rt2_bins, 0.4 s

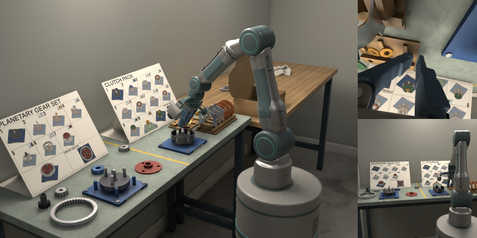R 528 -132 36, 45 -8 -89, 18 98 0, 12. Base. Camera -450 1593 838, 46 -81 -36, -87 -49 -2

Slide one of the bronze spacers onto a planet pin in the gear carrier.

0 128 119 128 128 128 128 223 128 128 128
